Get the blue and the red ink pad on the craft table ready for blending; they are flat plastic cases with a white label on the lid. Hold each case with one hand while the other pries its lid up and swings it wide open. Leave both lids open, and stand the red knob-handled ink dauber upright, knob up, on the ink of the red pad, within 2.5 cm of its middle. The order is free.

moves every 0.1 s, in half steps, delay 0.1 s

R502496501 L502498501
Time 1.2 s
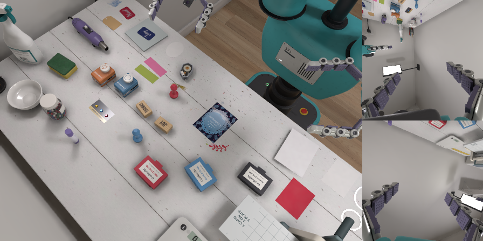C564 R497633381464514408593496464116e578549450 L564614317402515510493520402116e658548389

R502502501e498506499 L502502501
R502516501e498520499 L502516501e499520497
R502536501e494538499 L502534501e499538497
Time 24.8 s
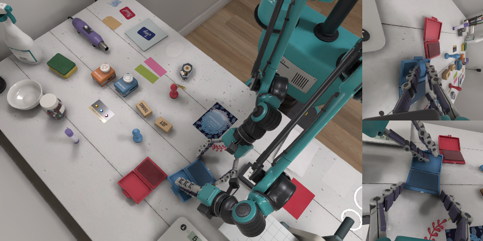C564 R527722312442571460444500583107e577598385 L506714296442567545447426541018e604616332

R501496503
hold
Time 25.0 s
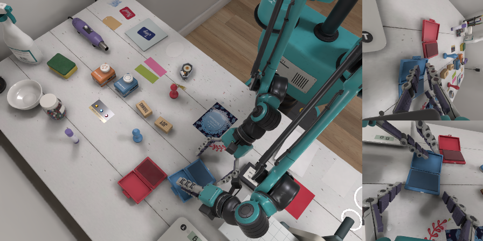C564 R527722312442571460444500583106e577598385 L507711295442567545447426541018e604615332

hold
hold
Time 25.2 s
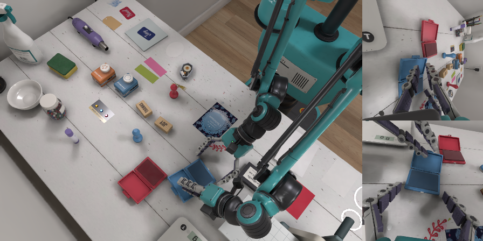C564 R527722312442571460444500583106e577598385 L508710295442567545447426541018e605614332

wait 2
R494474515500494500500 L501490503
R487448532500486500500 L499482502
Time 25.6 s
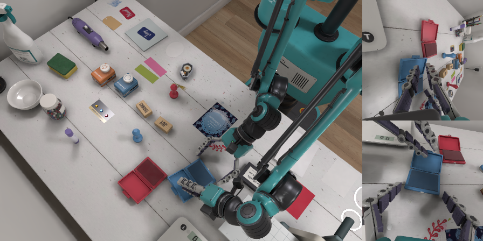C564 R527721312442571460443500582106e577597386 L508710295442567545447426541018e605614332

R478424558500474500500 L501474503
R472414578499464502500 L501468503
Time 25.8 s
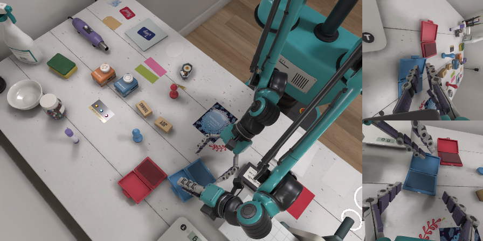C564 R526716316445571457439500579106e576592391 L508709295442567545447426541018e605613332

R462414596499458502500 L501464503
R458420607499454502464 L499464502
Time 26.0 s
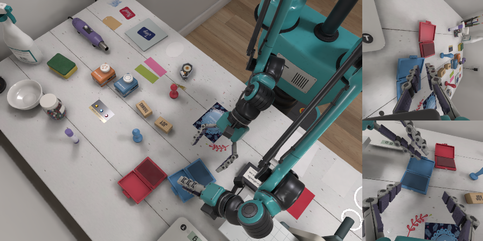C564 R523709323450571451430500571106e573584400 L508706295442567545447426541018e606612333

R454430616500452500500 L499464502
R452438624499450502500 L501462503500500500540
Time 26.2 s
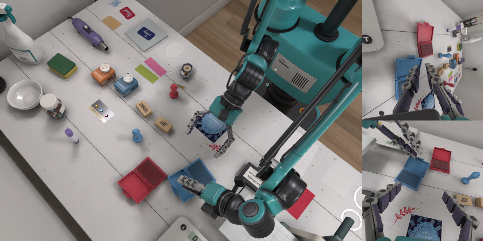C564 R520704330455571446423500564106e572581404 L508704295442567545447426541018e606611333

R450448627499450502500 L501462503500500500540
R449456629497450501500 L501462503500500500540
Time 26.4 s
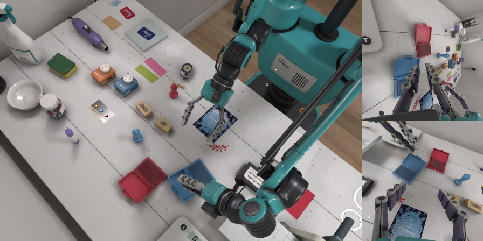C564 R516700340463572441415500552075e569576415 L508701295442567545447426541018e606609334

R450464627497450501500 L502464501500500500540
R450472627497450501500 L500464500500500500540
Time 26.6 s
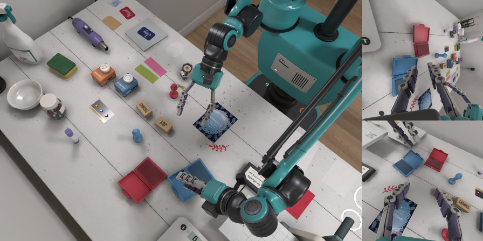C564 R510696353474571435407500537070e565572428 L508698295442568545447426541054e607607335

R453482622498448504500 L502464501
R455492619499448502500 L502462501
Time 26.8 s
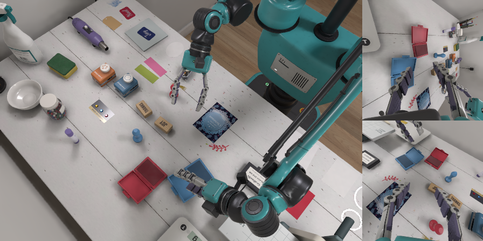C564 R506694364484571431403500523070e562571434 L508695295442568545446426541058e608605335

R457504613499448502500 L502462501
R461516606500452500500 L502464501
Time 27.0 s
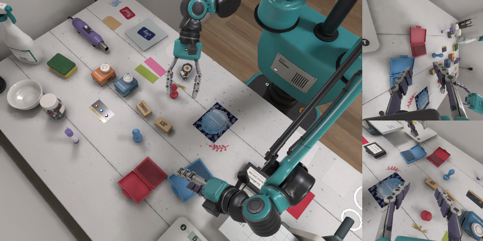C564 R503694373493570429400500509070e557572439 L508692295442568545446426541062e608604336

R468526589500460500500 L502468501
R476532571500472500500 L502474501
